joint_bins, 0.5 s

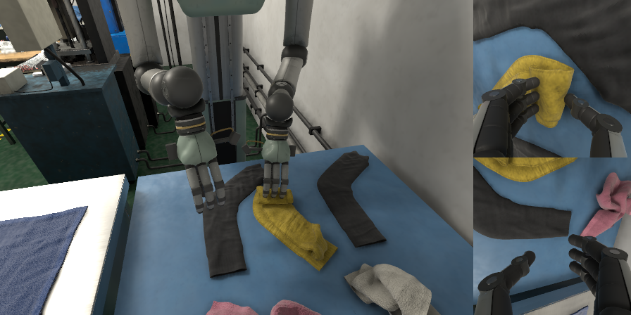R joints 1 2 -14 110 -9 -88 14, 525 -127 982, 37 6 -93, 92 14 37, 50, tips 0 -35 145, 23 32 146, 0 33 147, -23 33 146. L joints -13 8 -29 105 7 -64 8, 434 66 869, 41 -15 -90, -87 21 -43, 36, tips 0 27 144, 23 -27 147, 0 -27 147, -23 -27 147. Torso joints 936. Base. Camera 898 -130 1378, -77 15 -62, 21 98 -2

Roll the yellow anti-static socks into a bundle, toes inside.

128 128 128 128 128 128 128 101 128 128 128 128 128 128 128 128 128 128 128 128 129 130 125 126 131 133 128 45 128 121 128 128 136 128 128 135 128 128 135 128 128 128 128 128
